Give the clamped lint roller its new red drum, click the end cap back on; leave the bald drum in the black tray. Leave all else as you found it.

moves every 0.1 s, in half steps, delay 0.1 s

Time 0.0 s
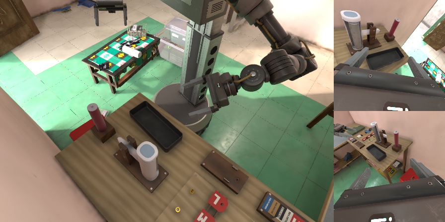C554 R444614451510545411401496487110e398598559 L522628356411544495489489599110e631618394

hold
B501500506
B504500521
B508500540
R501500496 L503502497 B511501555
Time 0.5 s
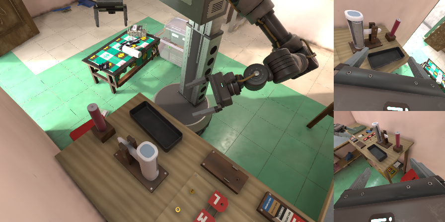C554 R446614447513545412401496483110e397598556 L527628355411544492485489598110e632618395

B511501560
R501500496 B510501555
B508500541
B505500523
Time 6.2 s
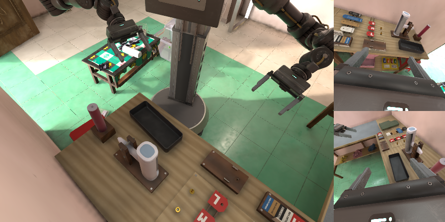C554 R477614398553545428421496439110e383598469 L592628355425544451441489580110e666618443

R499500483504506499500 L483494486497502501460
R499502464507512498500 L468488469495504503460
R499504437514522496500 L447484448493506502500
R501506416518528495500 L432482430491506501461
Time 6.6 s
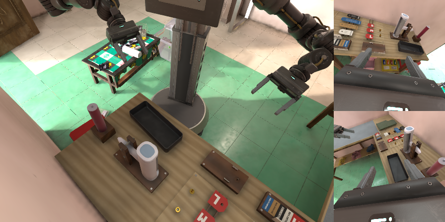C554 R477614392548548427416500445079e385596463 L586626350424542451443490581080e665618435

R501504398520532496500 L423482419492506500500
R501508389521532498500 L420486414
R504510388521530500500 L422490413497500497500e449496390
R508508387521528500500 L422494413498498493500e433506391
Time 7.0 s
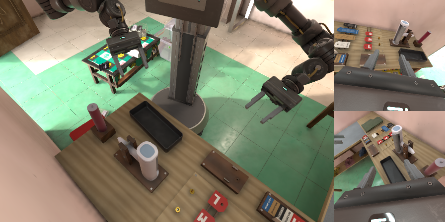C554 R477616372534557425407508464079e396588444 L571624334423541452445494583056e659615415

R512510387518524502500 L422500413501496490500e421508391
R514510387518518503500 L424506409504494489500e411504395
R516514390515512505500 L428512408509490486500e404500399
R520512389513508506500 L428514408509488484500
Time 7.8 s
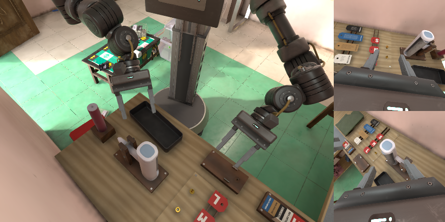C554 R484621331520572434403506477079e423579420 L545629301439559448434497575056e627613381

R528514425501482511500 L456524434515484479500
R521508448500484508500 L469518457511488487500
R510502474 L486508479504492493500
R505498491 L494502494
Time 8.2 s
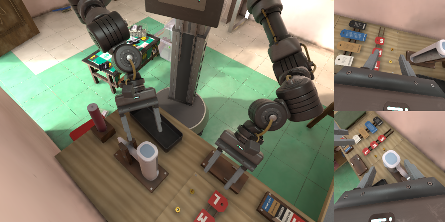C554 R490623317523574437406500467079e441574413 L537633289451570448427500568056e608605369

hold
hold
hold
hold
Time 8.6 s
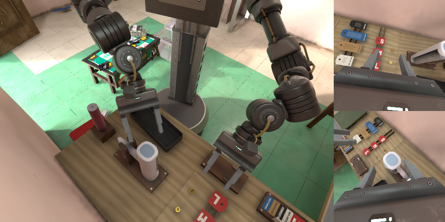C554 R490623317523574437406500467079e441574413 L537633289452570448426500568056e607605369

hold
hold
R497512489
R495526477
R499536468
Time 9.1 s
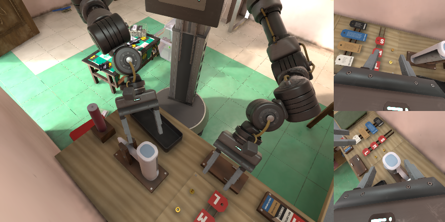C554 R489625315523574437406500467079e443575413 L537633289452570448426500568056e607605369

R506538466
R510536469
R508528475
R504516487499498502500
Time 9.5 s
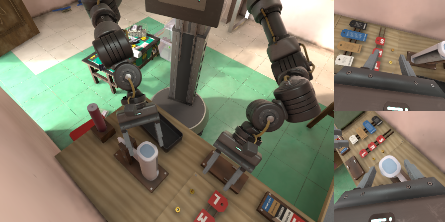C554 R490632310523574437406500466079e450577411 L537633288452570448426500568056e607605369

hold
R500500500500500500500
R499500502500502500471
hold
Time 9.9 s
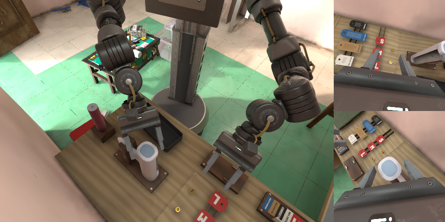C554 R491633308523574437406500466079e455577411 L537633289452570448426500568056e607605369

R500500500500500500500
hold
hold
hold
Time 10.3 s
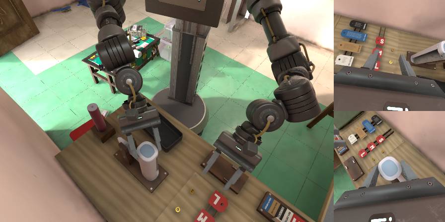C554 R491633308523574437406500466061e455577411 L537633289452570448426500568056e607605369

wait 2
R500480500
R500460500
R500436500
R495436509
R472444529500504500500
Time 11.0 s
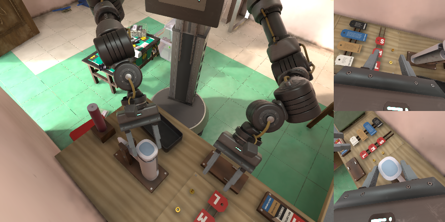C554 R491626308523574437406500466061e454572411 L537633289452570448426500568056e607605369

R445458554500508500500
R420478574501510498500 L498500499501500498500
R412492586501510498500
R409498591503512499500
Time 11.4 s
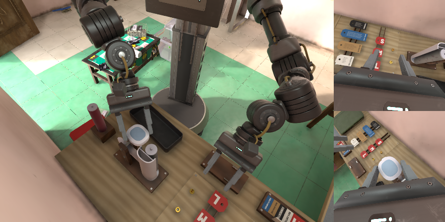C554 R482618317520574436404500470061e437572414 L537633288452571448426500568056e607605369

R413498590502512501500 L499498504
R413500590502514501500 L488502513
R413500590502512501500 L471504526
R411500591502512501500 L446504544e477526505
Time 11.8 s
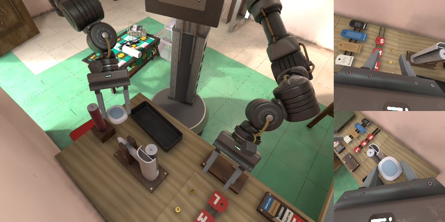C554 R463618336514574434402500480061e410575428 L536633290452571448426500568056e606606369

R409500591502512501500 L432504558
R409500591500514500500 L420506567
R409500589500514500500e420490582 L420506569
R411500590503512499500e424474587 L419508571
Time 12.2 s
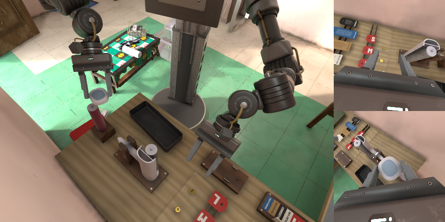C554 R448617351509574433401500487061e398576438 L524634299453571448426500567056e602610370

R413500590503512499500e430476591 L419508571
R413500592503512499500 L422506568
R411500591500514500500 L426506563
R411498590500512500500 L443504549e468498496
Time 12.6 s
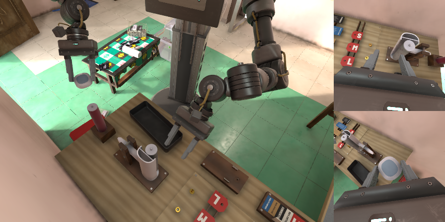C554 R429617371503574433400500496061e382573461 L507636315452571448426500567056e590615372

R414498588502512501500 L460504536e481492494
R416498587502512501500 L482502517
R422498581500512500500
R435498566500510500500
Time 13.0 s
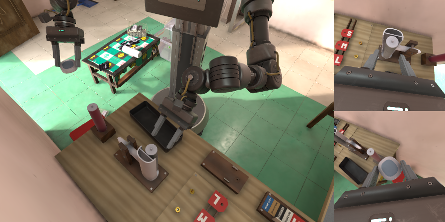C554 R414617386497574433400500504061e375572476 L500636321453571448426500567056e587614371

R454500546 L500500500
R476500524500504500500
hold
hold
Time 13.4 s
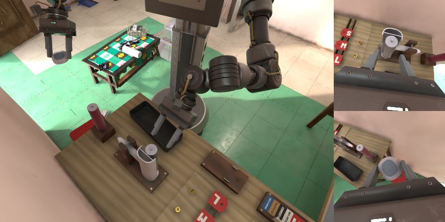C554 R404617396494574433400500509061e372572490 L500636321453571448426500568056e587614371

hold
hold
hold
L490512491
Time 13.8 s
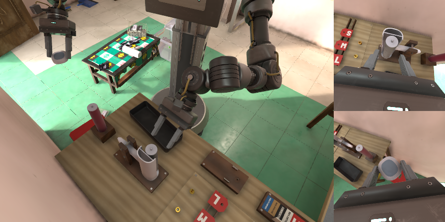C554 R404617396494574433400500509061e372572490 L500637321452571448426500568056e587614371

L481528479
L474540471
L472542468
L474538469
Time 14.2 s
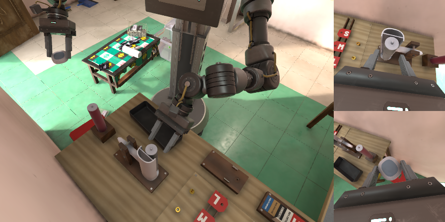C554 R404616396494574433400500509061e372572490 L497641317453571448426500568056e585615372

L479532474499498502500
L486516485
L495506494
hold
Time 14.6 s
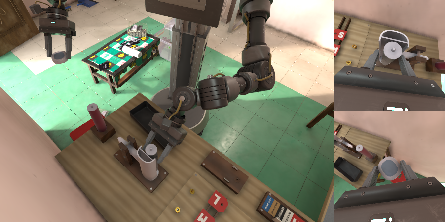C554 R404617396494574433400500509061e372572490 L492647312453571448426500567056e582616372

L502500501500500500474
hold
L500500500
hold
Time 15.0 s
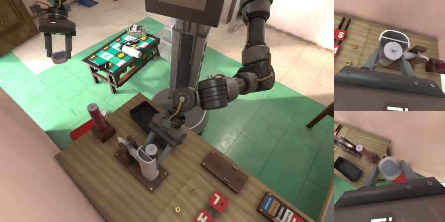C554 R404617396494574433400500509061e372572490 L492647312453571448426500567043e582616372

hold
hold
hold
L500498500500500500490
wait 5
L502482501
L503466505
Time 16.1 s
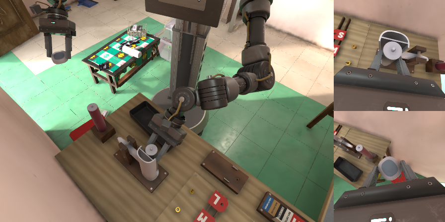C554 R404617396494574433400500509061e372572490 L492647312453571448426500567037e582616372

L512452516502498501500
L520456531508496500500
L516468534519488500500
L506486535528482498500e466460483
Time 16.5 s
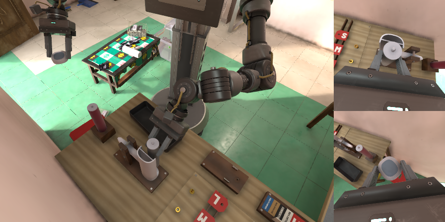C554 R404617396494574433400500509061e372572490 L494640315453572448425498566037e582613371

L494500532534478498500e461444477
R498500499 L491506529536476499500e470438476
L491506529535476501500e471436478
L491506529535476501500e477434480
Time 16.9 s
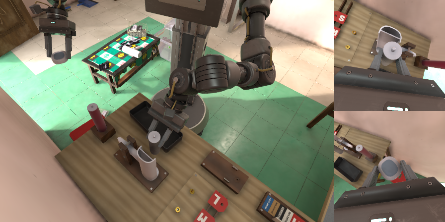C554 R404617396494574433400500509061e372572490 L494639321459581458417486554037e576604367

L494506527535476501500e479430481
L494508527536476499500e477440487
L494510527535478501500e478452491
L493512529535478501500e478462495
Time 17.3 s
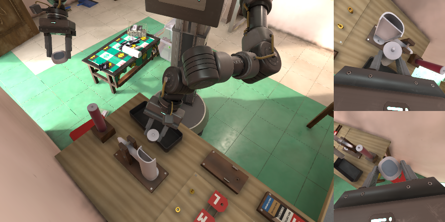C554 R404616396494574433400500509061e372572490 L493640327466590474409475533037e571590363

L497514529535476501500e483460495
L499516529534476500500e485464495
L502518528534478500500e489470496
L502520528535478501500e487482500
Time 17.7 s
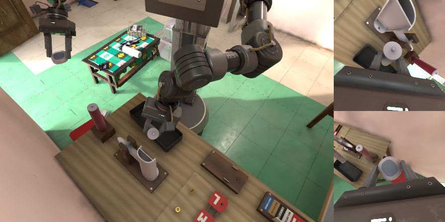C554 R404616396494574433400500509061e372573490 L492643332468594488406470514037e568585363

L504520526535478501500e488482498
L506522527535476501500e496488501
L506522527534476500500e496488499
L508522528534476500500e498494499
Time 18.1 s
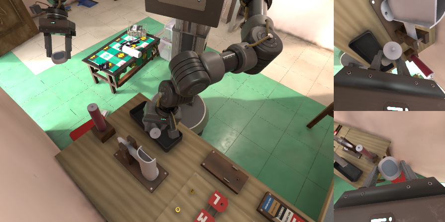C554 R404616396494574433400500509061e372572490 L493648338468594508406469489037e566581363

L509522526534478500500e496494499
L509524526535478501500e499498502
L509526526535478501500e499504502
L511526526535476501500e506508500
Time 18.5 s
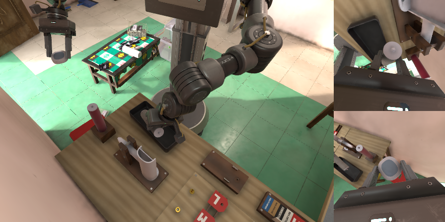C554 R404616396494574433400500509061e372572490 L494652343466591522408473470037e566580363

L511526524534476500500e510510501
L513526527534478500500e512514502
L513528527533478502500e513528500
L513528525535478503500e511536504
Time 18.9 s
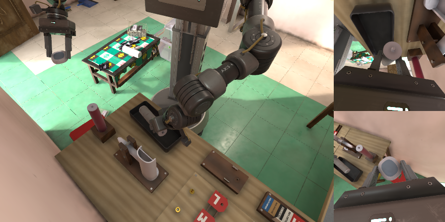C554 R404616396494574433400500509061e372572490 L496658348460583539416484449037e568584363

L514528523535478501500
L512526523532480499500
L509520519523484499500
L507514513516488501500
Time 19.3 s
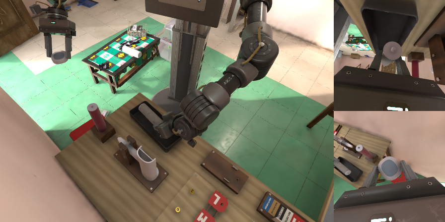C554 R404616396494574433400500509061e372573490 L498662352454574549423495436037e569589363

L504506508510494501500
hold
hold
hold
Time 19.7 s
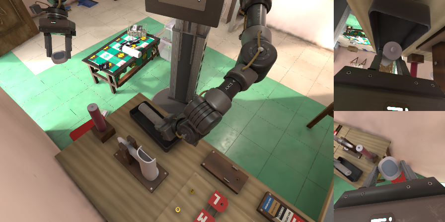C554 R404616396494574433400500509061e372573490 L499664354451570552427500432037e570592364

L502522501498500499500
L504544499
L504558501
L501556498498500499500
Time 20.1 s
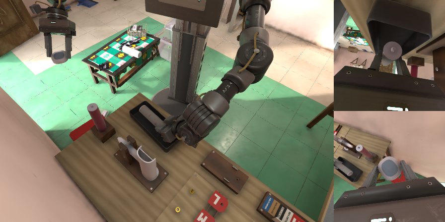C554 R404616396494574433400500509061e372573490 L500671354452570552427500432037e567595365

L500546500
L500534500498500499519
L503518499
hold
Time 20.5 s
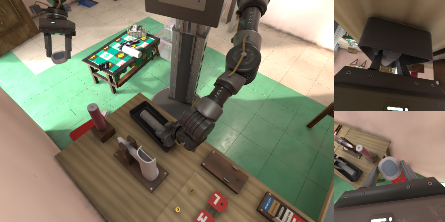C554 R404616396494574433400500509061e372573490 L500678354452571552427500432046e563599367

L501500498500500500500
hold
hold
hold
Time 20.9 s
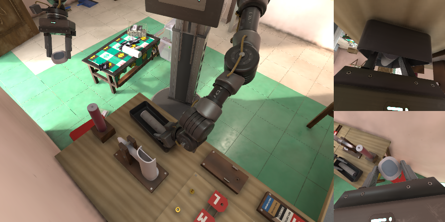C554 R404616396494574433400500509061e372573490 L500678354452571552427500432056e562599367

hold
L502500501
hold
L500492500
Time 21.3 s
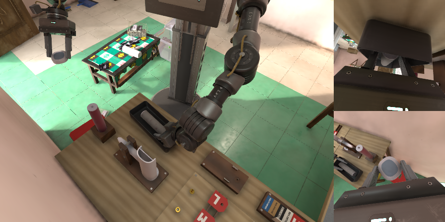C554 R404616396494574433400500509061e372573490 L500678354452571552427500432056e562599367

L500472500
L500448500
L499424502498502499500
L492418504491508501500
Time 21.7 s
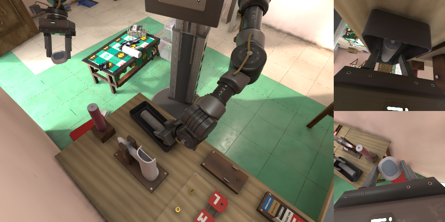C554 R404616396494574433400500509061e372573490 L500670354452571551427500432056e568595365

L483432507482516503500e522452482
L474454509476524503500e501452490
L470470509472528502500
L467478511470528503500
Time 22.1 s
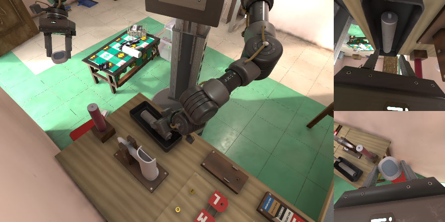C554 R404616396494574433400500509061e372572490 L496660355457577548419491442056e571588363

L468478509470528503500
L470478509470528503500
L470478509468528502500
L468478509468526502500
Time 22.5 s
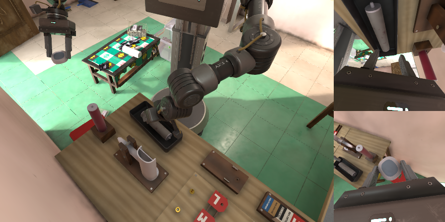C554 R404616396494574433400500509061e372572490 L490656357464585538410479461056e567581363

L467478506470526503500
L467480506470528503500
L467480506470528503500
L467480506470528503500
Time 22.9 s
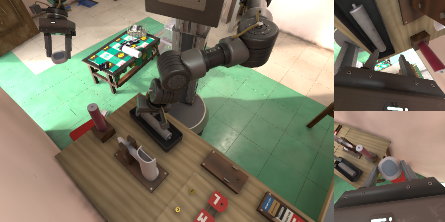C554 R404616396494574433400500509061e372572490 L484652358468591526406471484056e563575363

L465480504470526503500
L465482504470528503500
L465482504470528503500
L465482504470528503500
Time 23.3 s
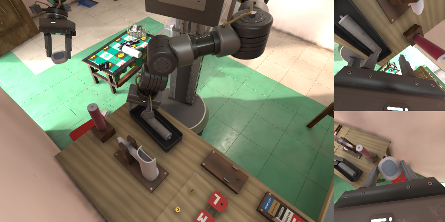C554 R404616396494574433400500509061e372572490 L476648359470595511406469511056e556569365

L463482503470526503500
L463482503470526503500
L463484503470526503500
L463482503469528505500
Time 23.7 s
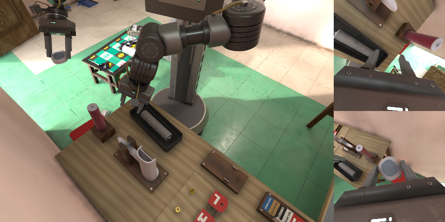C554 R404616396494574433400500509061e372572490 L469644360469595497410471534056e550564367

L463482503469528505500
L463482503470528503500
L461482503468526502500
L461482503470526503500
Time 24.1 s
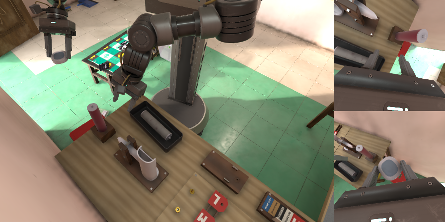C554 R404616396494574433400500509061e372572490 L461641360464592484419479555056e545560370

L461482503470526503500
L461482503470528503500
L461484503468528502500
L460482502470528503500
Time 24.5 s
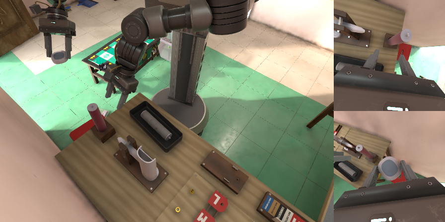C554 R404616396494574433400500509061e372572490 L455638361460588474430489570056e541558372

L459482504472526504500
L465484504474522504500
L474488502480518502500
L485492500487512502500
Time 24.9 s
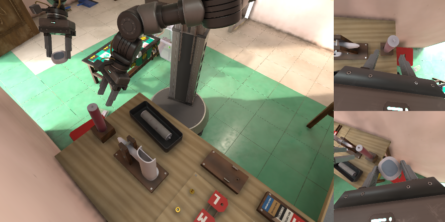C554 R404616396494574433400500509061e372572490 L447635361453581465443502582056e537556375

L492496500
hold
L500500500500500500500
hold
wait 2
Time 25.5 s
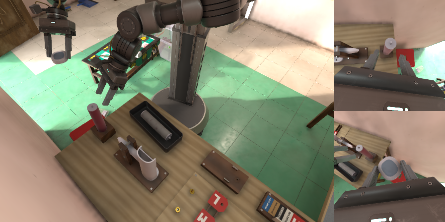C554 R404616396494574433400500509061e372572490 L446634361451579464446505584056e536555375

hold
L493512496
L485526489
L478538485
L476540482
L476542482
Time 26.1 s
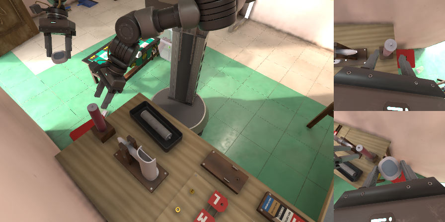C554 R404616396494574433400500509061e372572490 L443638360451579464446505584056e534559376

L478540483
L480536483501500498500
L483530486
L490518493
